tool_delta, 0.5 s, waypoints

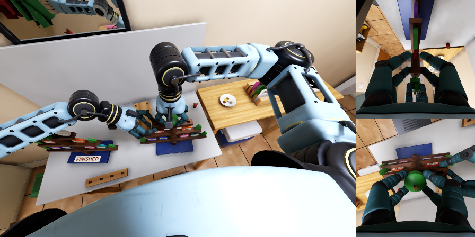R -22 377 215, -1 100 1, -100 -1 1, 27, tips 19 -22 130, 19 21 131, -19 21 130, -19 -22 130. L -109 428 206, 64 77 7, -11 0 99, 16, tips 19 16 131, 19 -16 131, -19 -17 131, -19 17 131. Base. Head -14 60. Camera 660, 0 87 50, 100 0 0

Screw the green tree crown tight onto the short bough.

R500501502502498641484t500509497i500486495m500488496r500513495 L500500500500500500499t500500500i500500500m500520491r500479491 B500500500
